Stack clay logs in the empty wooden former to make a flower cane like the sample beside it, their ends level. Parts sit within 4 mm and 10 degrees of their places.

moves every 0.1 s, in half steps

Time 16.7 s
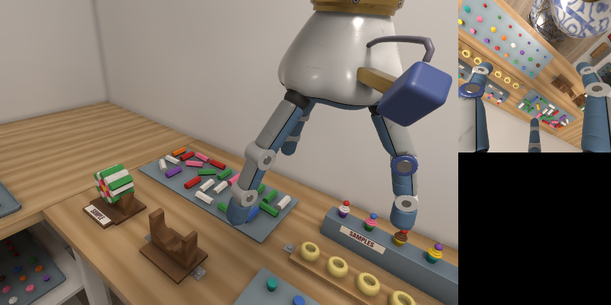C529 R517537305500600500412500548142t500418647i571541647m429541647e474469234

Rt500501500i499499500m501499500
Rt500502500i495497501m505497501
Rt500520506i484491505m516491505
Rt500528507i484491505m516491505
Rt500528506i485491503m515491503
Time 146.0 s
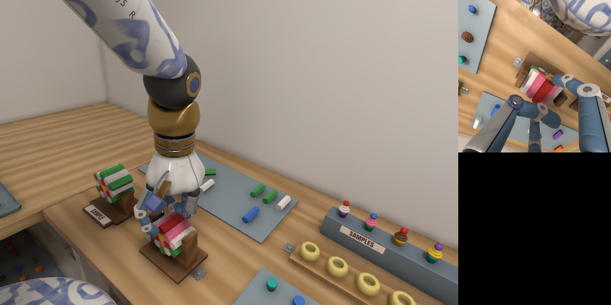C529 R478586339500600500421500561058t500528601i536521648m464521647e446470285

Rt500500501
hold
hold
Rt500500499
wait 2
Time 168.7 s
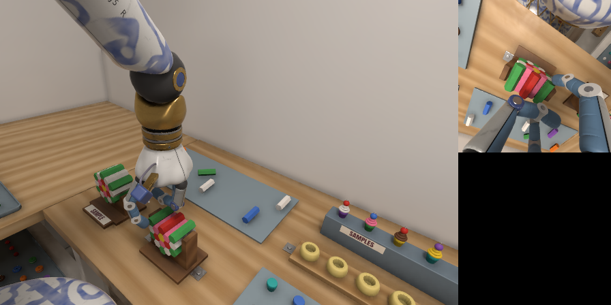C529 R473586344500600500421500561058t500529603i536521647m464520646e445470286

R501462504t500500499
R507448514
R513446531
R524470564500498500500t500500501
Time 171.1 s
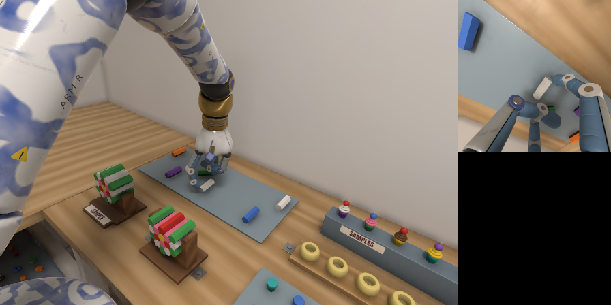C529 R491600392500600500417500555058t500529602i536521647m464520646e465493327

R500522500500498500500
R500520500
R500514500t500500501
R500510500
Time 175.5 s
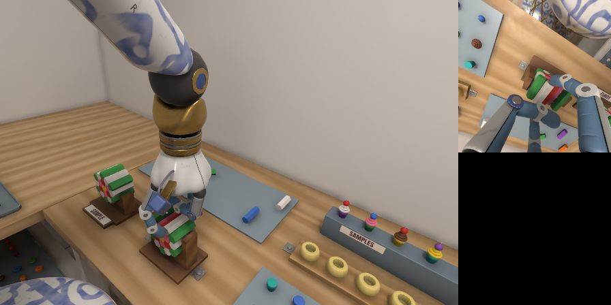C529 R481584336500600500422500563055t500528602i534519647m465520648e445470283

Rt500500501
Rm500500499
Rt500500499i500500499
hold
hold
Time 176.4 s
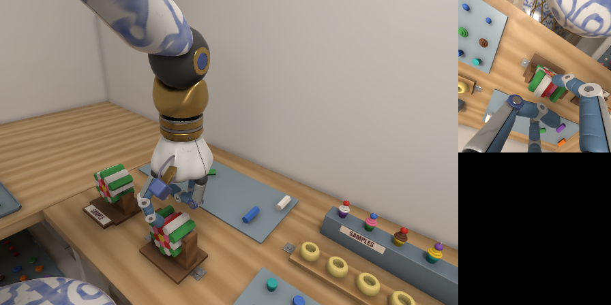C529 R482576337500600500422500563057t500528602i535520646m465520647e443469280

R564470545t500500499
R590496564
R604518574
R606530574t500500501
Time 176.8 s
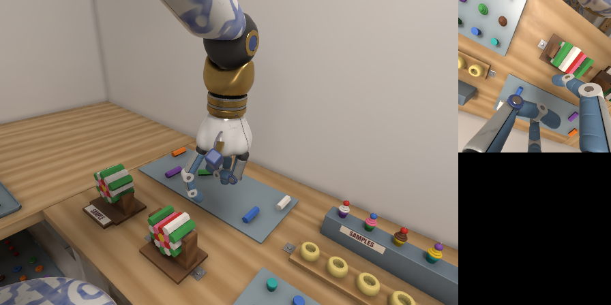C529 R499574349499600500422500563057t500528601i535520646m465520647e454473293

R605536572
R606540574
R603544572501498497500
R601546571t500500499
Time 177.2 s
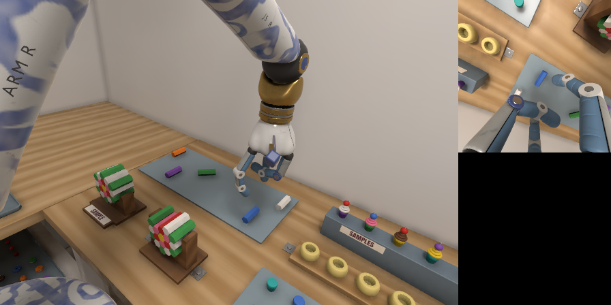C529 R521582364499600499422500563057t500528603i535520646m465520647e471484310

R590546564e562574563
R575544552e550570553
R555542538t500500501
R536536524
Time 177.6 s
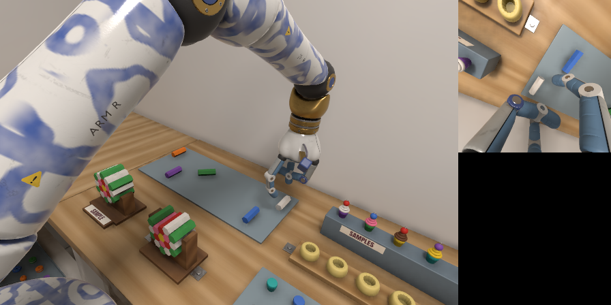C529 R537592376499600499422500562057t500528602i535520646m465520647e483500322

R517526513
R504516505
Rt500500499
R500502500
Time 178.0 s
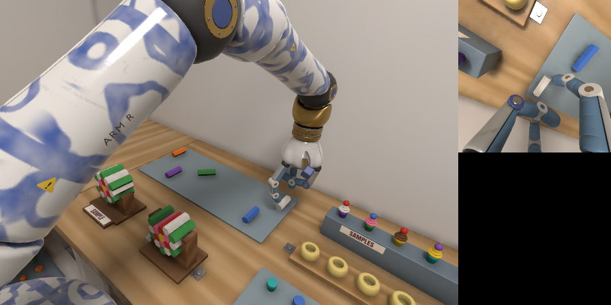C529 R539596377500600500422500562057t500528603i535520646m465520647e485503323

R500500500
R500500500
R500500500
R501514502
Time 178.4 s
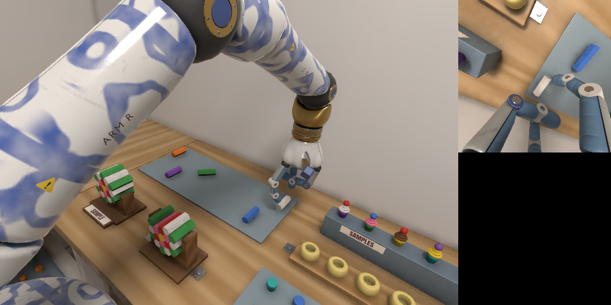C529 R539596377500600500422500562057t500528602i535520646m465520647e485503323

R499526504
R499532504
R500530500t500500499
R500522500
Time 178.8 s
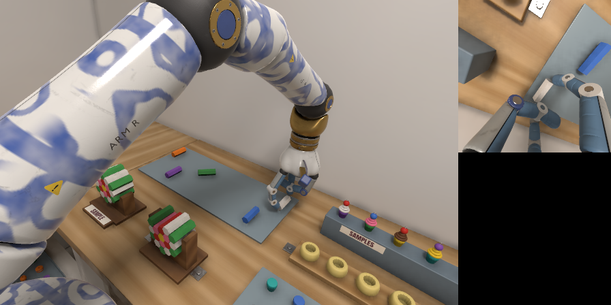C529 R539602378500600500422500562057t500528602i535520646m465520647e486505325

R500512500t500500501
hold
hold
hold
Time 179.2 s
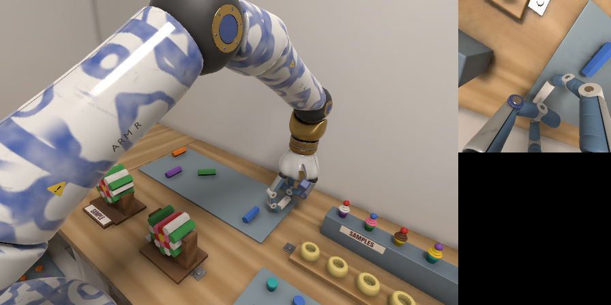C529 R539604378500600500422500562057t500528603i535520646m465520647e487506325

Rt500500499i496498500m504498500
hold
Rm504498500
Rt500500501i496498501m504498500
Ri497498500m504498500
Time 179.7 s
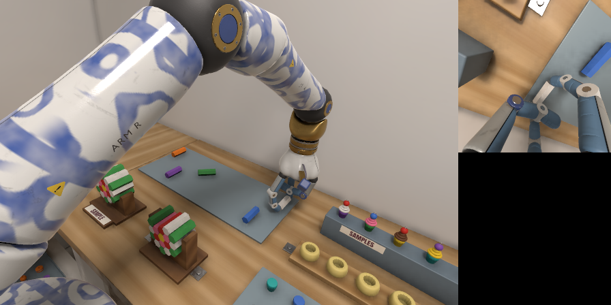C529 R539604378500600500422500562052t500528602i532519647m468518647e487506325

Rm505498500
Ri495498500m505498499
Rt500500499m507498499
Ri494499499
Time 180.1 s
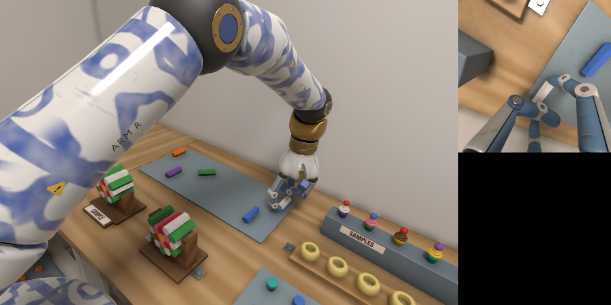C529 R539604378500600500422500562050t500528602i532517647m469517647e487506325

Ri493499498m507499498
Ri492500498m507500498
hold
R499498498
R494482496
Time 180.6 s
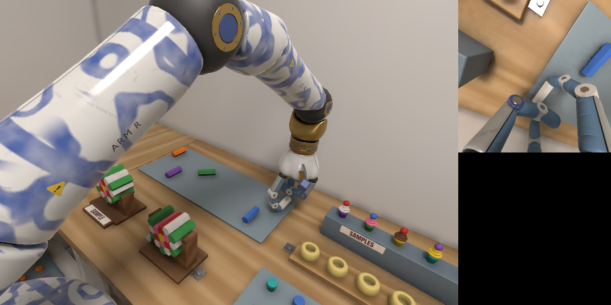C529 R539603378500600500422500562050t500528602i531518647m469517647e487506325

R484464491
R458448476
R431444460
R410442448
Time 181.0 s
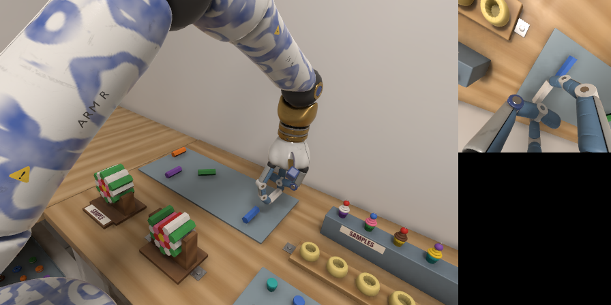C529 R529593372501600500422500562050t500528602i531518647m469517647e480495320

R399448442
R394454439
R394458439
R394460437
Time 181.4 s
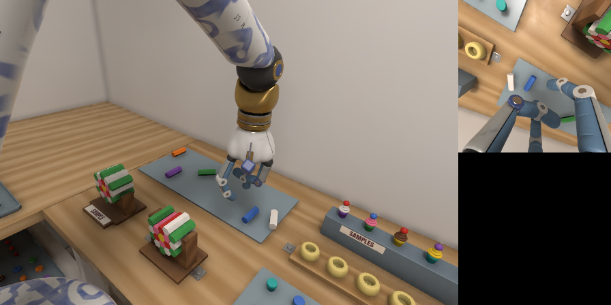C529 R507583359501600501422501562042t500528602i524517646m476517645e464479306

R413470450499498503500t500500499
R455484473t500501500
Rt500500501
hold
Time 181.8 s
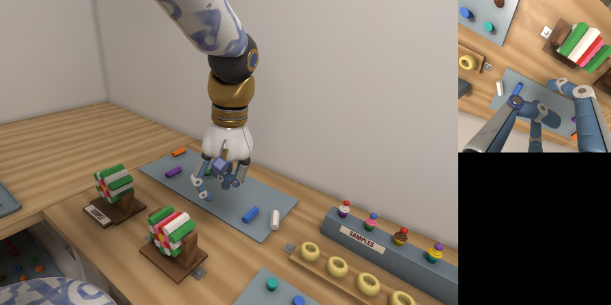C529 R498580354501600500421500562042t500529602i524517646m476517645e456474297

R500500500500500500500i507500501m493501501
hold
Rt500500499i506501501m493501501
Ri505502501m494502501
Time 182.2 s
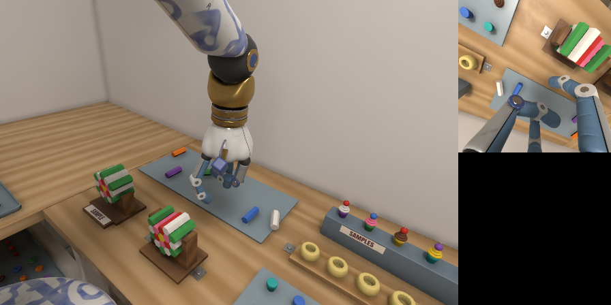C529 R498580354501600501421500562050t500528602i530517647m470518646e456474297

Ri504503500m495503500
Rt500500501i504502500m495503500
Rt500500501i504502500m497502500
hold
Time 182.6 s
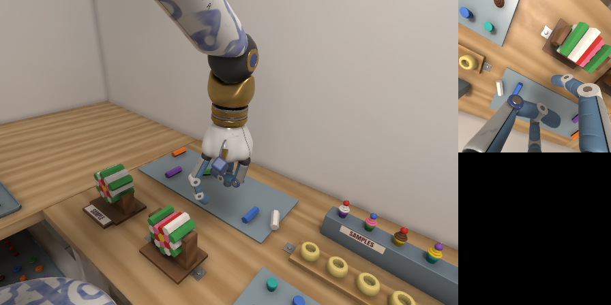C529 R498580354501600500421500562057t500528603i535520647m465520646e456474297

hold
Rt500500499
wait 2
R516504503500498500500t500500501
R537510510498492501500t500500501
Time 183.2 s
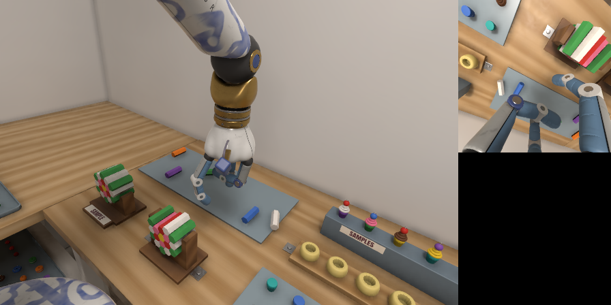C529 R501580355501600500421500561058t500528602i536520647m465520646e457475298

R566518520498480501500
R589524524500466500500
R601528529500458500500t500500499
R603530530500456500500
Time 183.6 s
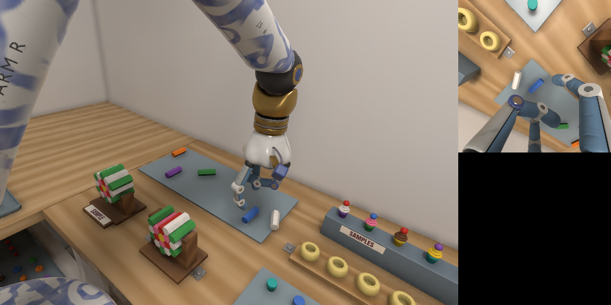C529 R519586360499600499408500539058t500528602i536520647m465520646e469481306

R589534526502462499500
R570534520502472499500t500500501
R544532512501484497500t500500501
R524532509
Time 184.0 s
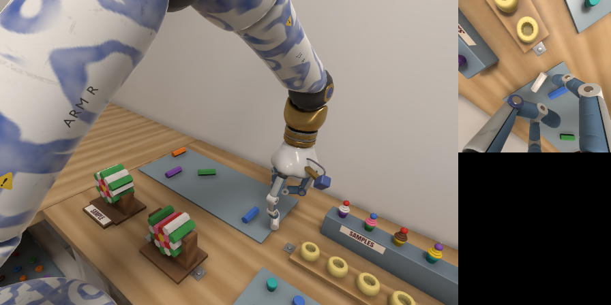C529 R532593364499600500403500522058t500528603i536520647m465520646e481491312

R510522503501498497500
R503512501t500500499
R500504500
hold
Rt500500501
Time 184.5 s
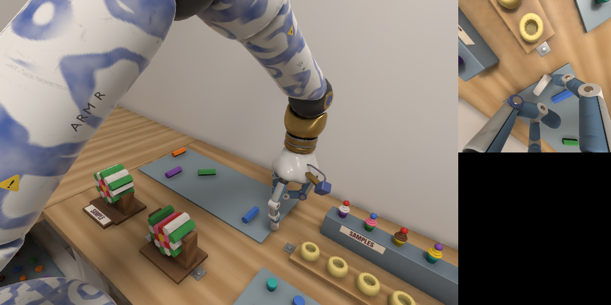C529 R533596364500600500402500522058t500528602i536520647m465520646e482492313

Rt500500501
R500502500
R500514500
R500528500t500500499
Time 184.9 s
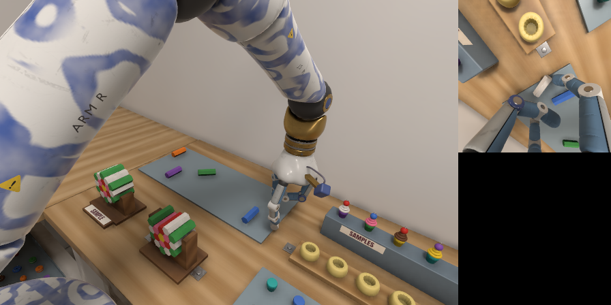C529 R533598364500600500402500522058t500528603i536520647m465520646e482493314

R500534500
R500530500
R500522500
R500512500t500500501
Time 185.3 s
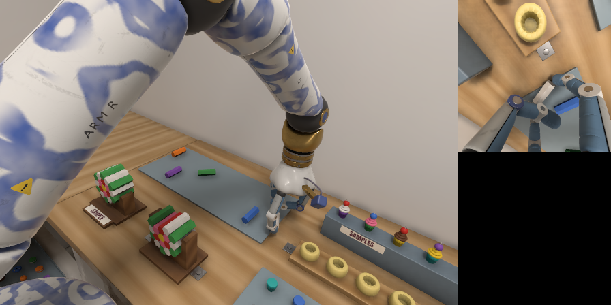C529 R533603364500600500402500522058t500528602i536520647m465520646e484495315

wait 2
R500500500t500500499
hold
Ri495498500m504498500
Rt500500501
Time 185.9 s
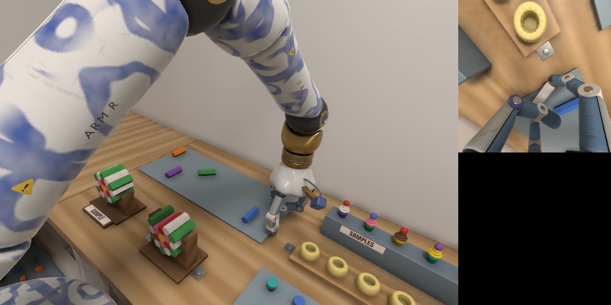C529 R533604364500600500402500522056t500528602i534520647m466520647e484495316

Rt500500501i495498500m504498500
Ri496498500m504498500
Ri496497499m504498500
Rt500500499i495496499
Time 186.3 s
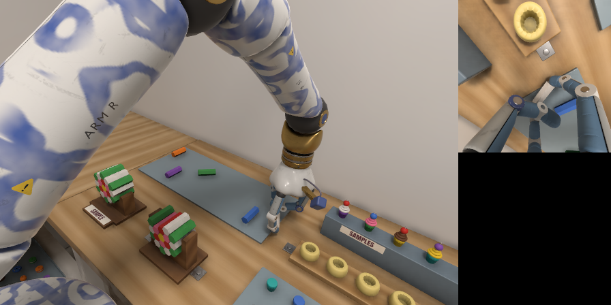C529 R533604364500600500402500522051t500528603i531517647m468518647e484495316

Ri495496499m504498500
Ri494498499m505498500
Rt500500501i493500499
Ri493501499m507498499
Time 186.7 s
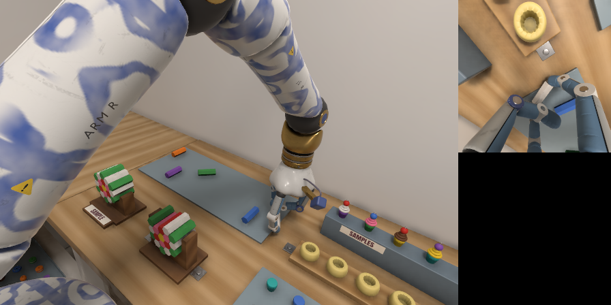C529 R533604364500600500402500522050t500529602i531516647m468518647e484495315

hold
hold
hold
R495480498
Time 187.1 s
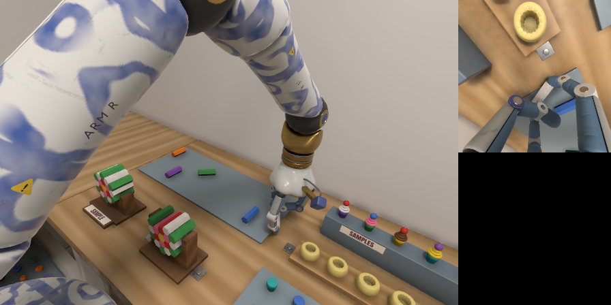C529 R533603364500600500402500522050t500529603i530517647m468517647e484495315

R483458493500502500500
R453440480500510500500
R424430469500518500500
R402428460500524500500
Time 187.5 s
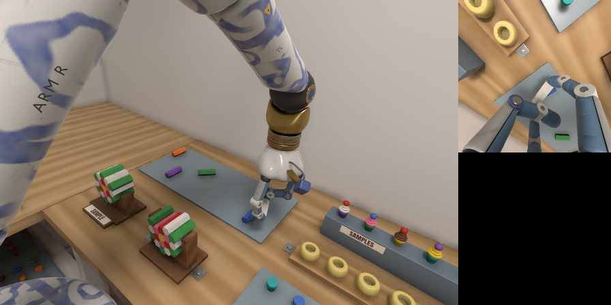C529 R521590359501600501405501530050t500529603i530517647m468517647e475486309

R391432455500530500500
R386438451499532503500
R381444450499532503500
R382452452499532503500
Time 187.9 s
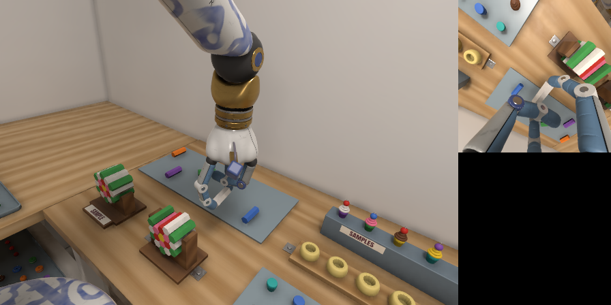C529 R497578349501600501414501551050t500529603i530517647m468517647e456473295

R384464453499530503500
R399488459499522503500
R416512465499514503500
R448534478499508503500
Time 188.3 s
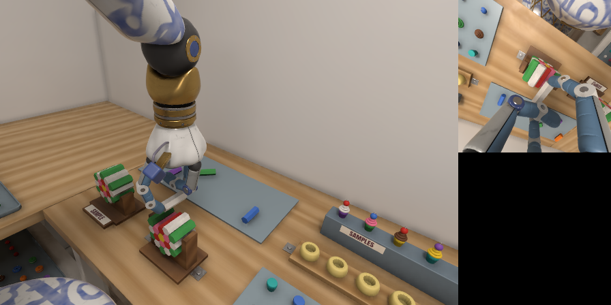C529 R477576341501600501422500563050t500528603i530517647m468517647e443470281

R476544491499504503500
R493538498
R498524501
R500512500
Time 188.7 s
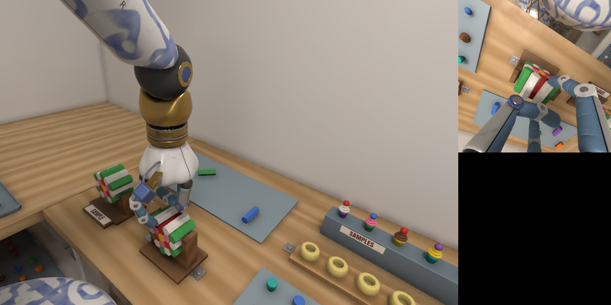C529 R475584341500600500423500564050t500529603i530517647m468517647e445470284

hold
hold
hold
Rt500500499i504502500m496502500
hold
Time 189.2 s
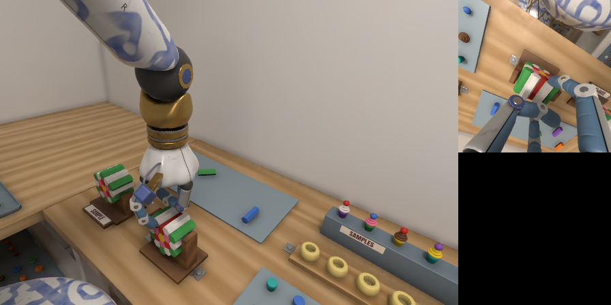C529 R475584341500600500423500564051t500529603i531517647m468517648e445470284

Ri504503500m496503500
Ri504503500m497502500
Rm499501500
Ri501501500
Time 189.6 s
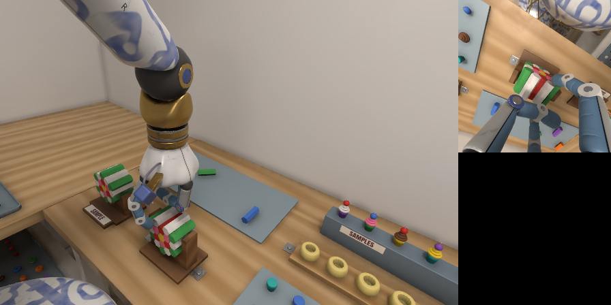C529 R475584341500600500423500564058t500529602i536520647m464520647e445470284

Rm500501500
Rm500501499
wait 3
Rt500500501
R500496500
R500480500
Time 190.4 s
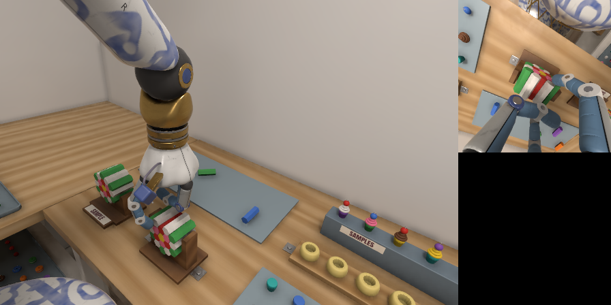C529 R475584341500600500423500564058t500529603i536521647m464521647e445470284

R501460502t500500499
R503448516500502500500
R508448535500506500500
R514470571500518500500t500500501
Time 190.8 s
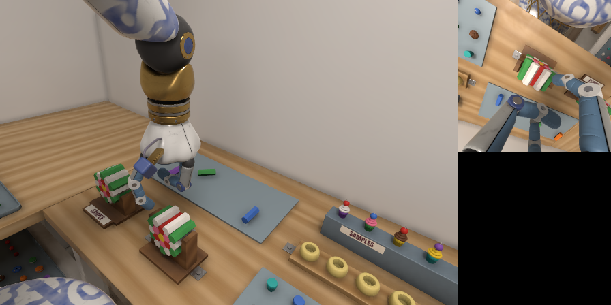C529 R476574344500600500424500565058t500529602i536521647m464521647e443470281

R520496601500530500500t500500501
R523518617500538500500
R522530619500542500500
R520536618502544499500t500500499
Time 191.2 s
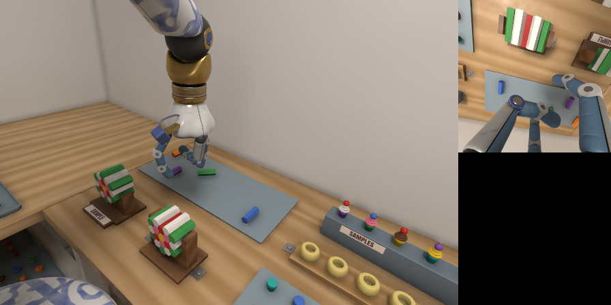C529 R481576367500600499444501583058t500529603i536521647m464521647e453475301

R520540618504544499500
R520544618504544499500
R518546614502542499500t500500501
R518546602502534499500
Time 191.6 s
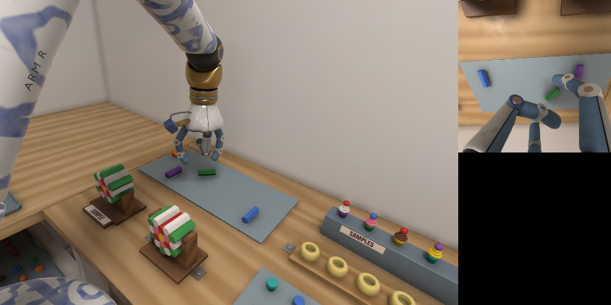C529 R484585392499600499472501596058t500529602i536521647m464521647e460487322

R517544585504522499500
R513540561504512499500
R507536538t500500499
R502526518
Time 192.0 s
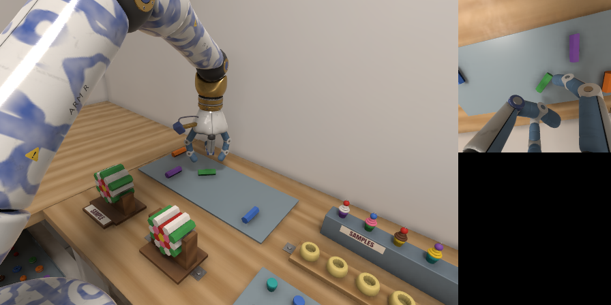C529 R487594405500600499483501599058t500529603i536521647m464521647e462499334

R500516506
hold
R500502500
hold
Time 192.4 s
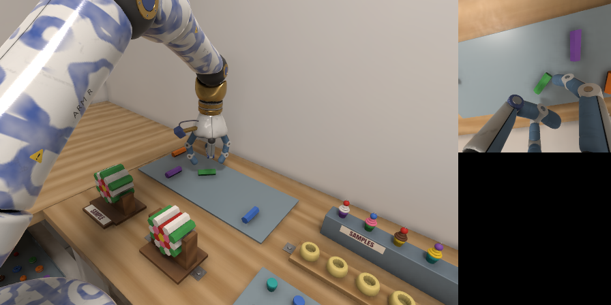C529 R487596406500600500483500599058t500529602i536521647m464521647e463500335

hold
R497510499
R495520498
R496524499
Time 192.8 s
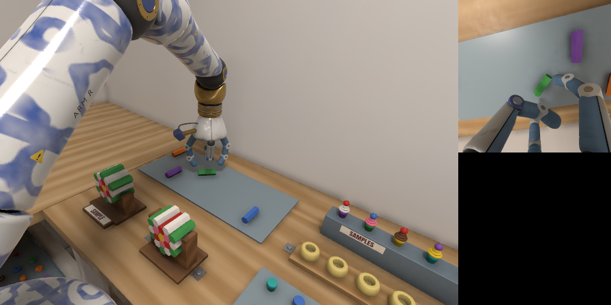C529 R487598406500600500483500599058t500529602i536521647m464521647e463501336

R498522501
R500522500t500500501
R502520499
R502514499
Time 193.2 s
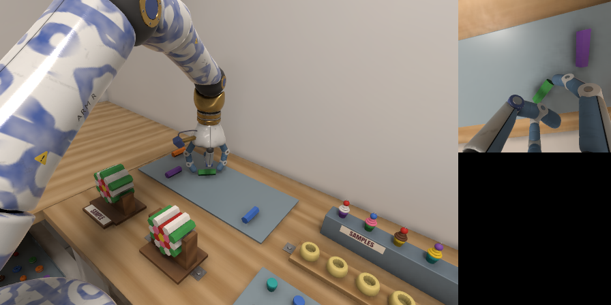C529 R486603406500600500483500599058t500529603i536521647m464521647e463502337

R500508500t500500499
hold
R500502500
Rt500500501
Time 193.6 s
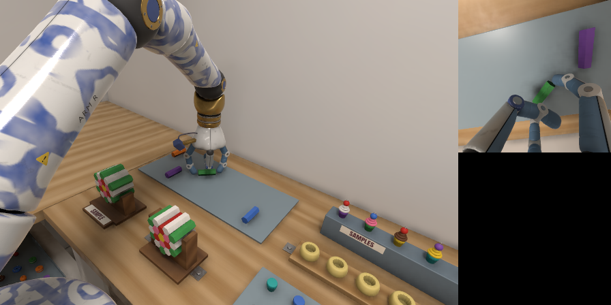C529 R486604406500600500483500599058t500529602i536521647m464521647e463503337

hold
Ri495497500m504498500
hold
Rt500500499m504498500
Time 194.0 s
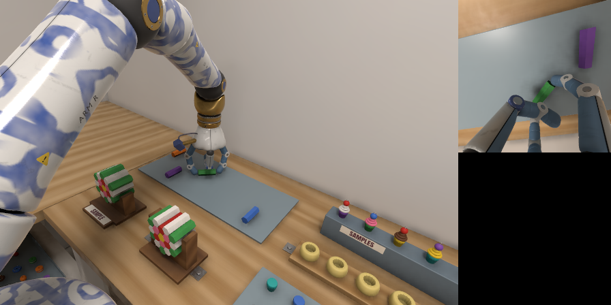C529 R487604406500600500483500599055t500529603i533519647m466520647e463503337

Ri497498500m504498500
Ri497498499m504498500
Ri495498499m504498500
Ri493498499m504498500
Ri493499499m505498500
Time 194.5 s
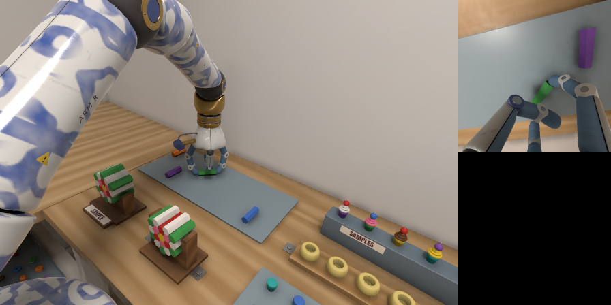C529 R487604406500600500483500599051t500529602i531517647m468518647e463503337

Ri493500499m506498499
Ri493501499m507499499
Rm508499499
hold
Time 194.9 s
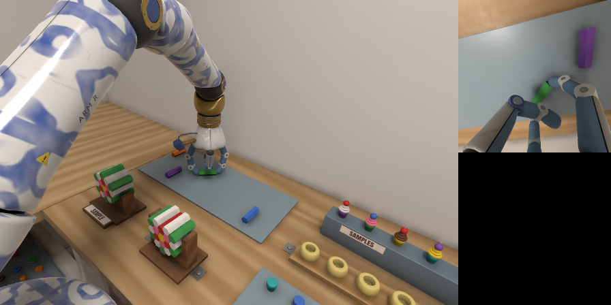C529 R487604406500600500483500599051t500529602i530518647m468517647e463503337

hold
R498482494
R497462484500498500500e487472481
R494448453500490500500
